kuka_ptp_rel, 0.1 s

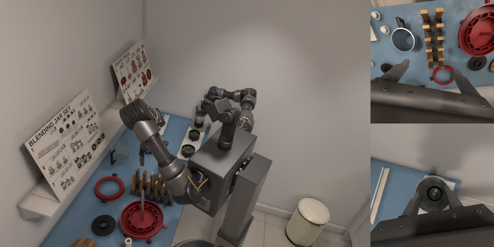R joints 93 77 -104 97 -63 -29 -31, 507 -642 125, 39 -37 -85, -68 -73 0, 56. L joints 138 6 -126 122 -41 27 -158, 411 80 270, 0 0 -100, 0 100 0, 110. Torso joints 786. Base. Camera -281 976 1364, 39 -70 -60, -83 -55 10

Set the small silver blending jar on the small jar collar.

R: PTP_REL {A1 0.64, A2 -3.39, A3 -1.44, A4 -2.75, A5 -4.21, A6 0.66, A7 10.62}
R: GRIP(60.8)
L: PTP_REL {A1 0.10, A2 0.00, A3 0.07, A4 0.01, A5 -0.01, A6 0.10, A7 0.05}
